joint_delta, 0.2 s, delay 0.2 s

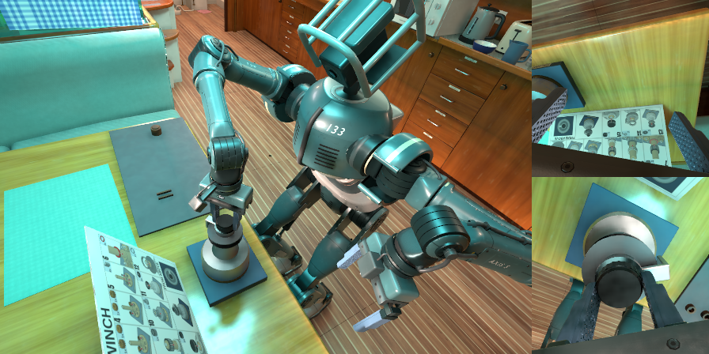R joints 120 2 -112 85 -58 75 39, 425 55 206, 1 0 -100, 56 -83 1, 45. L joints 94 99 -67 131 107 -91 4, 317 358 254, 29 -18 -94, 50 86 -1, 110. Torso joints 279. Base. Camera 630 449 772, -45 -57 -68, -83 55 9

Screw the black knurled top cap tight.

R526489468497538470756490 L500499500499500500500500 B500500500
